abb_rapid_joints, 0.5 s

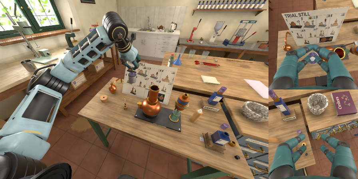R joints 72 106 -68 113 -101 62 -59, 449 -539 228, 54 -20 -82, -34 -94 0, 39, tips 19 -28 131, 19 28 131, -19 28 131, -19 -28 131. L joints 90 39 -58 98 -111 97 -50, 574 152 367, 56 -11 -82, -21 -98 -1, 0, tips 19 4 130, 19 -7 131, -19 -14 131, -19 10 131. Torso joints 680. Base. Head 16 41. Camera 134 22 589, 72 21 -66, 27 -96 0
T_ROB_R: MoveAbsJ [72.3,106.4,-68.4,112.9,-101.1,61.7,-58.6], vmax, fine, tool0;
T_ROB_R: g_MoveTo 39.3;
T_ROB_R: Set_thumb [18.6,-27.8,131.1];
T_ROB_R: Set_index [18.6,27.6,131.0];
T_ROB_R: Set_middle [-18.6,27.8,131.4];
T_ROB_R: Set_ring [-18.6,-27.6,131.2];
T_ROB_L: MoveAbsJ [90.5,38.5,-58.0,97.9,-110.8,96.8,-50.2], vmax, fine, tool0;
T_ROB_L: g_MoveTo 0.0;
T_ROB_L: Set_thumb [18.6,3.6,130.4];
T_ROB_L: Set_index [18.6,-7.3,130.7];
T_ROB_L: Set_middle [-18.6,-14.0,130.9];
T_ROB_L: Set_ring [-18.6,10.5,130.8];
Set_torso [680.5];
Set_base [0.0,0.0,0.0];
Set_head [15.9,41.1];

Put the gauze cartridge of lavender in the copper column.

T_ROB_R: MoveAbsJ [72.3,106.5,-68.3,113.0,-101.1,61.6,-58.6], vmax, fine, tool0;
T_ROB_R: g_MoveTo 39.5;
T_ROB_R: Set_thumb [18.7,-27.9,131.1];
T_ROB_R: Set_index [18.6,27.7,131.0];
T_ROB_R: Set_middle [-18.6,28.0,131.4];
T_ROB_R: Set_ring [-18.6,-27.8,131.2];
T_ROB_L: MoveAbsJ [93.7,21.8,-59.4,88.3,-106.7,92.5,-60.9], vmax, fine, tool0;
T_ROB_L: Set_thumb [18.6,-5.6,125.7];
T_ROB_L: Set_index [18.6,7.2,123.1];
T_ROB_L: Set_middle [-18.6,1.7,124.3];
T_ROB_L: Set_ring [-18.6,-5.3,124.1];
Set_base [0.0,-0.1,0.0];
Set_head [15.8,41.1];
